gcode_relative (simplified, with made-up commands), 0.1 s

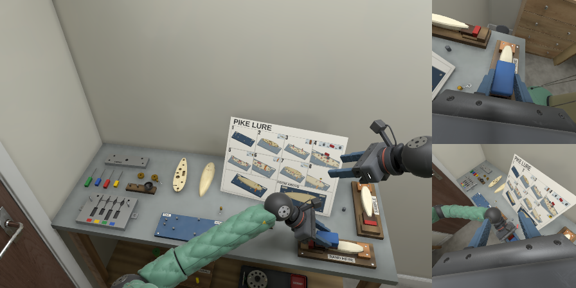R 589 60 1244, 38 66 -64, 87 -50 0, 60. L 582 33 920, 1 -80 -61, -100 -1 0, 40. Base. Camera -58 242 1879, 72 16 -68, 20 -98 -3

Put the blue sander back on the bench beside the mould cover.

T1 G91 G1 X0.1 Y0.3 Z-0.1
T2 G91 G1 X0.2 Y1.2 Z5.0 A0.0 B0.0 C0.0 S30.1
